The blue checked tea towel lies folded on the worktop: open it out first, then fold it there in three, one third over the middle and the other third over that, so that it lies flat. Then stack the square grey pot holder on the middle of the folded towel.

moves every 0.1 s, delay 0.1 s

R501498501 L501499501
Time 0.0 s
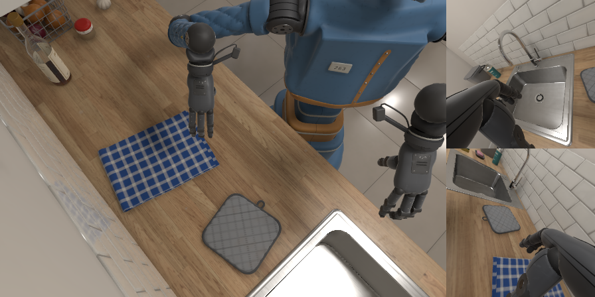C568 R492706355500600500494500400096t517487622i529606624m506607625r482607621e471707435 L594679295500600500506500600096t517513622i529394623m506393625r482393621e667657340

R501496502 L501496502
R501490502e501496496 L501489502e494504499
R502481502e502489495 L502481503e491502500
R502475501e501481496 L502475503e491495502
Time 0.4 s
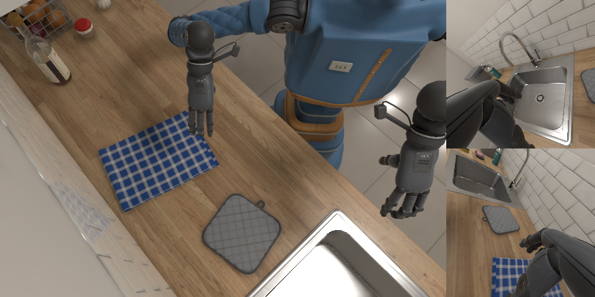C568 R491703355500600500494500400096t517487622i529606624m506607625r482607621e471706434 L594675295500600500506500600096t517513622i529394623m506393625r482393621e666657340

R501472502e500477496 L502472502499500500500e490491503
R501470501e499476496 L501471501e489489504
R501473500e499477497 L501475500e490487504
R501478501e500479500 L501478500e492487504
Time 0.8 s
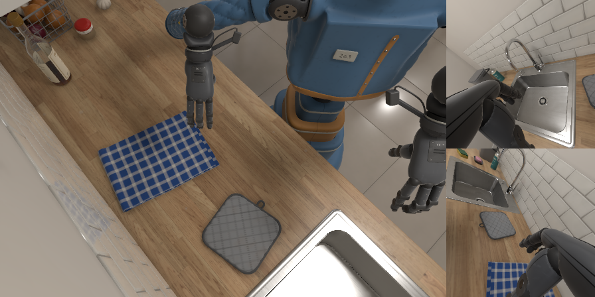C568 R492691355500600500494500400096t517487622i529606624m506607625r482607621e471697432 L594663295500600499506501600096t517513622i529394623m506393625r482393621e662653341

R501479501e501481500 L502480501e492489503
R502478501e501481499 L501479501e491490503
R501481501e502483500 L501483501e491492503
R501489500e503491500 L502490501e492498502
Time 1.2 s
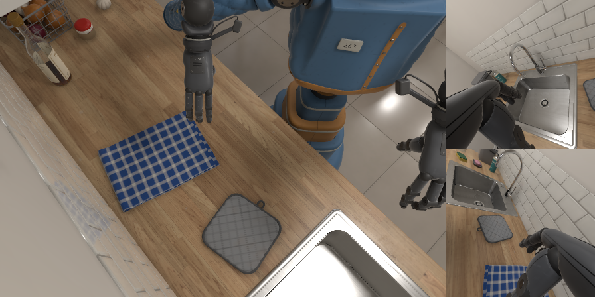C568 R492682355500600500494500400096t517487622i529606624m506607625r482607621e471688431 L594655295500600499506501600096t517513622i529394623m506393625r482393621e659648342

Re502498499 L501496500500500500500e493504500
L501499500
hold
hold
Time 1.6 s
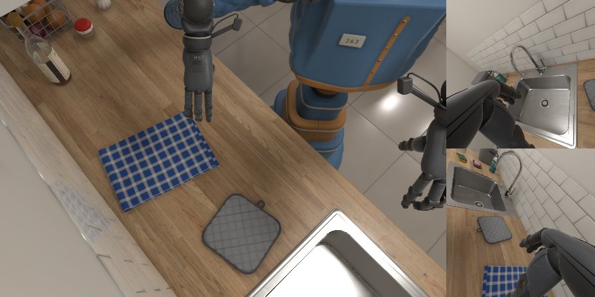C568 R491681355500600500494500400096t517487622i529606623m506607625r482607621e472686431 L594654294500600500506500600096t517513622i529394623m506393625r482393621e657648343

hold
R501498502 L502498502
R498500499499502500500
R492502494498506499500
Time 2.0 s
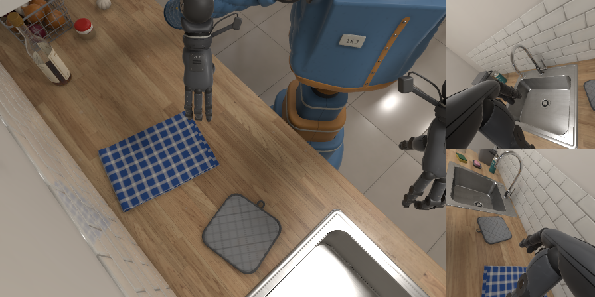C568 R491681355500600500493500400096t517487622i529606624m506607625r482607621e472686431 L594654295500600500506500600096t517513622i529394623m506393625r482393621e657648343

R484505490497510497500e505511496
R477509487496513497500e508517494
R471514484496517497500e509519494
R466519483496520496500e512521493
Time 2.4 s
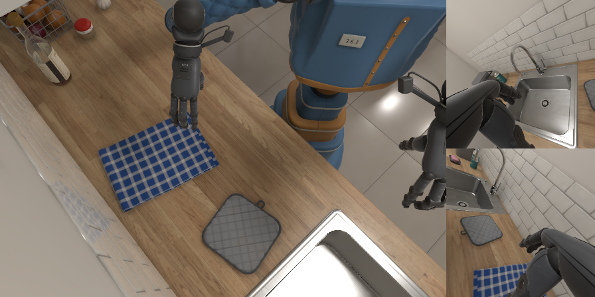C568 R483685350504600495477496403096t517487622i529606623m506607625r482607621e474691430 L594654294500600500506500600096t517513622i529394623m506393625r482393621e657648343

R463525483496522496500e515524492
R462531484497524497500e517525490
R463537486499524498500e519526488
R466541489501523499500e521526486
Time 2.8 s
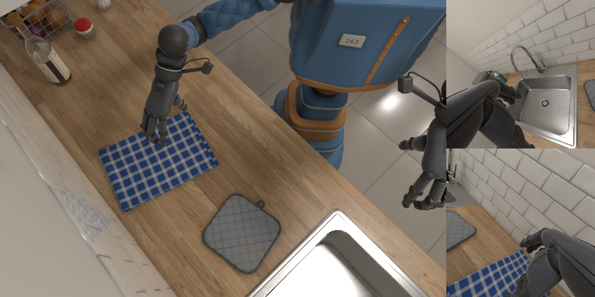C568 R466697342507599489445495416096t517487622i529606623m506607625r482607621e481701426 L594654295500600500506500600096t517513622i529394623m506393625r482393621e657648343

R471543491502522501500e522524486
R477544493503520502500e522522486
R483542495504517502500e522519486
R489539497505515503500e520516486
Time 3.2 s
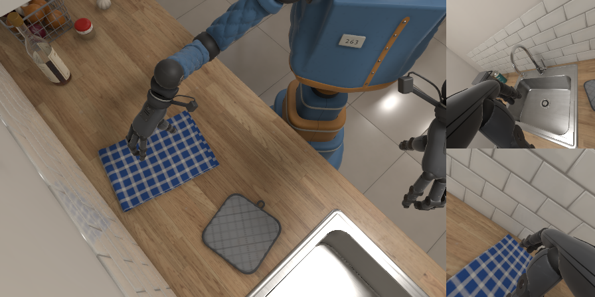C568 R454717338504600491422498437096t517487622i529606623m506607625r482607621e490711421 L594654294500600500506500600096t517513622i529394623m506393625r482393621e657648343

R493532497504512503500e518513488
R497526498504509503500e515511489
R499519499503506503500e512507491
R500511500502504502500e508504494
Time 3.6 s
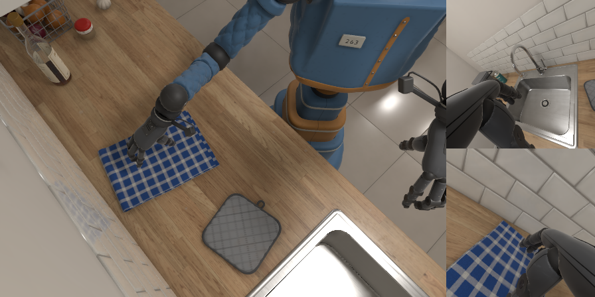C568 R451731336500600498413499450096t517487622i529606623m506607625r482607621e498717416 L594654294500600500506500600096t517513622i529394623m506393625r482393621e657648343

R501504501501502501500
hold
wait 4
R502497502
R502496502
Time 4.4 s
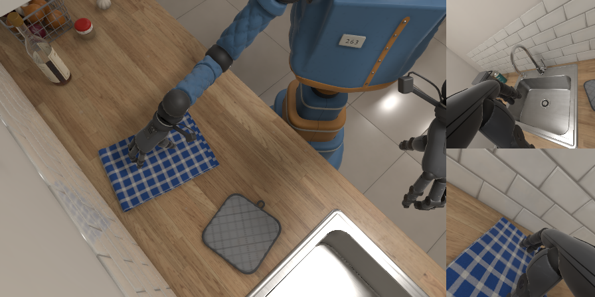C568 R451733336499600499412498453096t517487622i529606623m506607625r482607621e500718415 L594654294500600500506500600096t517513622i529394623m506393625r482393621e657648343

hold
hold
hold
R501507502
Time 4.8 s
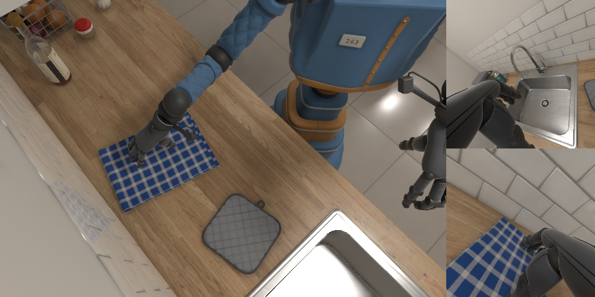C568 R451733337499600499412498453096t517487622i529606623m506607625r482607621e500718415 L594654294500600500506500600096t517513622i529394623m506393625r482393621e657648343

R501516504
R501522505
R500521504
R501518503
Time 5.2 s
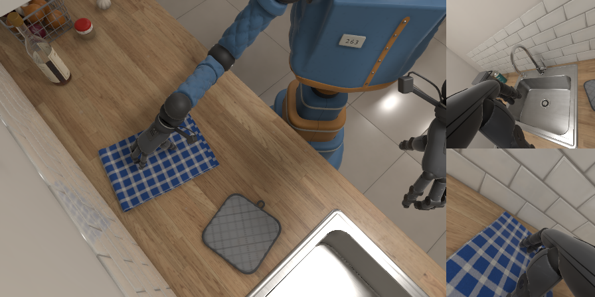C568 R451741338499600499412498453096t517487622i529606623m506607625r482607621e502720417 L594654295500600500506500600096t517513622i529394623m506393625r482393621e657648343

R501513502
R501510501
R501508501
R502506501
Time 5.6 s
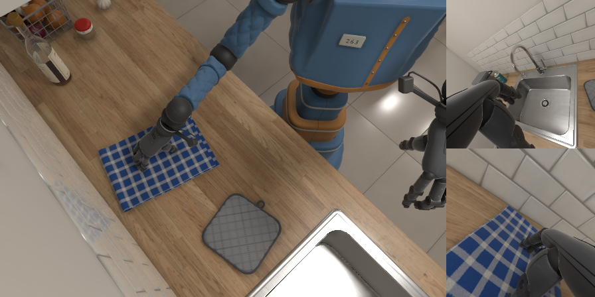C568 R450746338498600499412498453096t517486622i529606623m506607624r482607621e504722419 L594653295500600500506500600096t517513622i529394623m506393625r482393621e657648343

hold
hold
hold
R503506512501494499500t501502501
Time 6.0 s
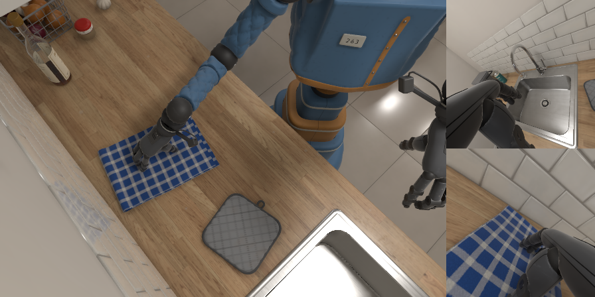C568 R450746338498600499412497453096t516486621i529606623m506606624r482607621e504722419 L594654295500600500506500600096t517513622i529394623m506393625r482393621e657648343

R504506523501488499500m500501501
R504506532501484499500
R505506536500482499500
R505506537500482500500t498500500
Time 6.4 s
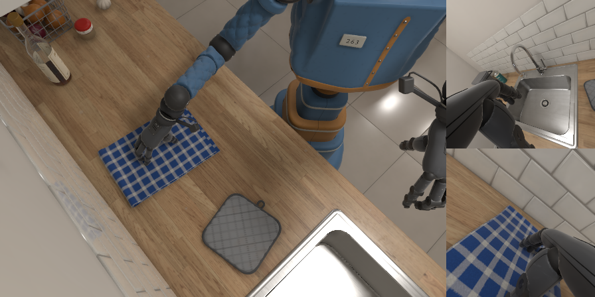C568 R451746347498600498422498438096t519488622i529606623m506609625r482607621e502722428 L594654294500600500506500600096t517513622i529394623m506393625r482393621e657648343

R505505537501482500500t498499500
R505505537501481500500t497499499m500498500
R505505537501481500500
R505505537501481500500m500497500
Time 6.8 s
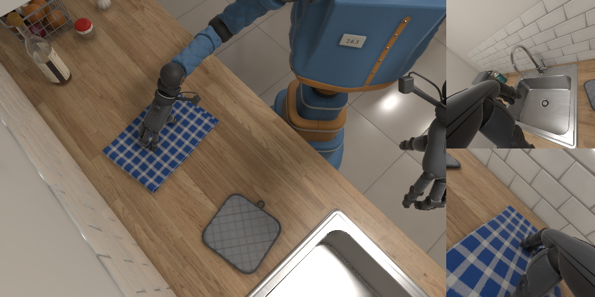C568 R453746361499600498442498419096t518488622i529606623m506609624r482607621e501719447 L594654294500600500506500600096t517513622i529394623m506393625r482393621e657648343

R504504536500481499500t498499500
R504504536500481499500m500496501
R505504536500482500500t499499500
R505504537501482500500
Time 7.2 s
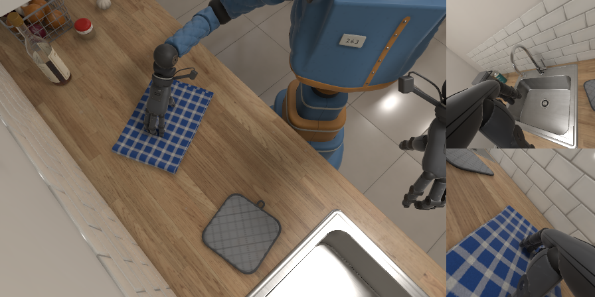C568 R454746375499600498466498406096t516487622i529606623m506608624r482607621e501713462 L594654295500600500506500600096t517513622i529394623m506393625r482393621e657648343

R505504537501481500500m500497501
R505504536500481499500t500499499
R505504536500481499500m500496501
R504503537501481499500t501499499
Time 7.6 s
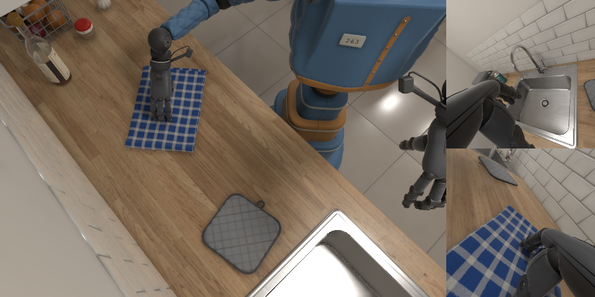C568 R456746390499600498493498400096t516487622i529606623m506608624r482607621e503707473 L594654295500600500506500600096t517513622i529394623m506393625r482393621e657648343

R505503537501481499500
R505503536501481499500t501500500
R505503536501481500500t501501501
R505503536501481500500t501502501
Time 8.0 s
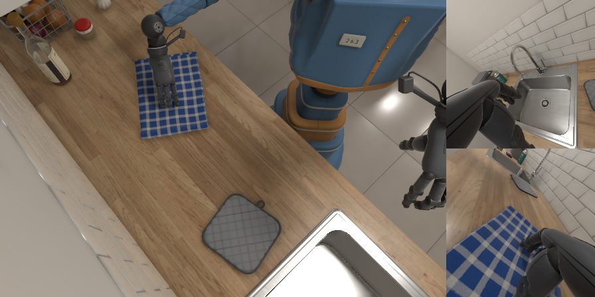C568 R457746404500600498521498402096t517487621i529606623m506608624r482607621e504703479 L594654295500600500506500600096t517513622i529394623m506393625r482393621e657648343

R505502537501482499500t501503501
R505502536501482499500t501504501
R505503536501481499500m500496502
R505503536501481500500
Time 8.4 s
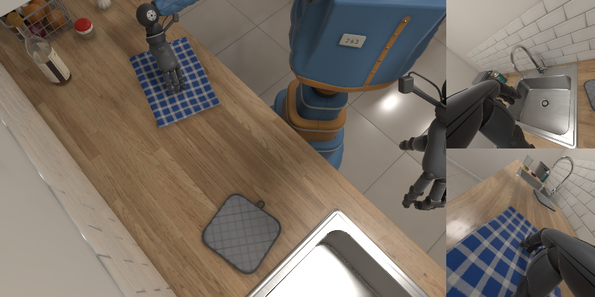C568 R459746418500600498546498411096t517491622i529606623m506607625r482607621e505698484 L594654294500600500506500600096t517513622i529394623m506393625r482393621e657648343

R504501535501482500500t501503501i500498501m500493501r500498500
R504493529501485499500m500492501
R502484520501489499500t500505502m500495500r500498500
R497474511500496500500t499502501i499495501m500497499r500495500
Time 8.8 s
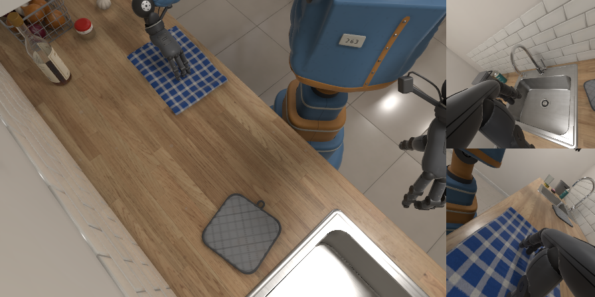C568 R460744431501600499565498424093t518494623i529604624m506601626r482605621e504694487 L594654295500600500506500600096t517513622i529394623m506393625r482393621e657648343

R492470507500503500500t499504500i499493501m500495499r501493500
R485479507500510500500m500496499
R478491508500516500500t500505500i499494500m500494500r501494500
R474497508500518500500t500503500i499491500m500495500e496508492
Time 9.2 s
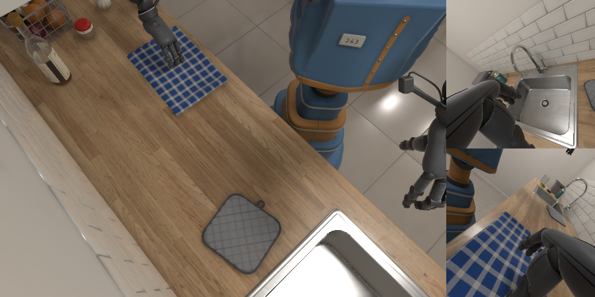C568 R455735434501600498559498419082t517498624i528597625m506597624r483598621e503690488 L594653294500600500506500600096t517513622i529394623m506393625r482393621e657648343

R473500509500518500500t500506499i499490499m500493500r501493500e495511489
R472500509500518500500t500509500i499491500r501490500e494506491
R472500510500518501500t500511500i500496500m500493500r501488500
R473500510501518501500t500505500i500495500m500490500r501489500
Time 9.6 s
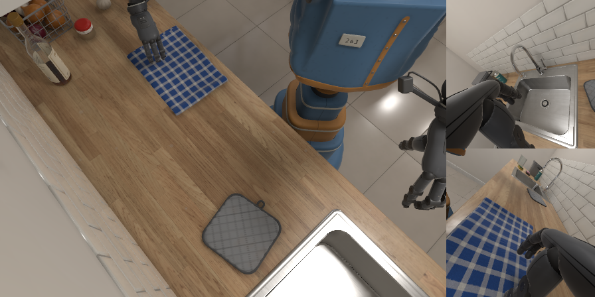C568 R442735438501600498535498406064t517507624i527585625m506589624r484588621e501692485 L594654294500600500506500600096t517513622i529394623m506393625r482393621e657648343

R473500510500518500500t500505500i499493500m500488500r500494500
R472500509500518500500t500508500i499490500m500489500r500495500
R473500509500518501500t500505500i500498500m500500499r500496500
R477500508500515501500t501519497i499491498m500497499r501494500
